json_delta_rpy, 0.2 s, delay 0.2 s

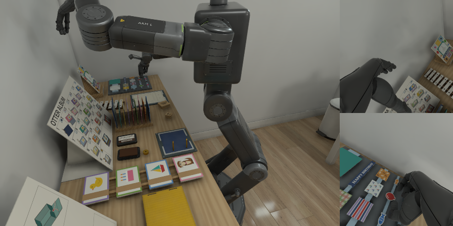R 490 -522 843, 18 8 -98, 39 -92 -1, 14, tips 17 26 107, 18 67 107, 6 43 74, -10 40 66, -22 39 60. L 563 -6 1268, 1 -5 -100, -100 6 -1, 96, tips 15 12 123, 21 -106 124, 4 -106 125, -13 -107 122, -28 -104 102. Base. Camera 41 830 1419, 15 -83 -54, -99 -15 -5

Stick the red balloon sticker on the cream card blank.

{"left": {"position": {"x": -0.3, "y": 0.1, "z": -0.1}}}
